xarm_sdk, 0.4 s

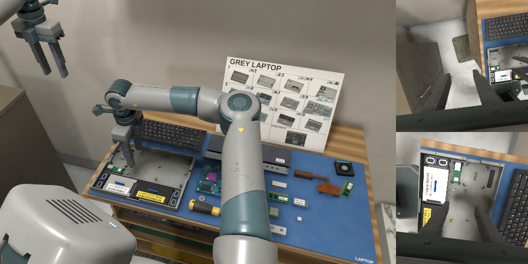R 578 93 912, 0 0 -100, 99 -17 0, 60. L 699 339 1154, 0 -1 -100, -19 -98 1, 52. Base. Camera -56 -180 1696, 69 6 -72, 8 -100 0
right.set_servo_cartesian([578.3, 93.3, 911.9, -179.8, -0.1, 80.1])
right.set_gripper_position(398)
left.set_servo_cartesian([698.6, 339.2, 1153.8, 179.6, 0.1, -10.9])
left.set_gripper_position(342)
base.move(0.0, 0.0, 0.0)

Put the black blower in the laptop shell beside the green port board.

right.set_servo_cartesian([588.3, -29.7, 906.7, -179.8, 0.0, 81.3])
right.set_gripper_position(490)
left.set_servo_cartesian([698.3, 339.6, 1153.9, 179.7, 0.1, -10.8])
base.move(0.0, 0.1, 0.0)
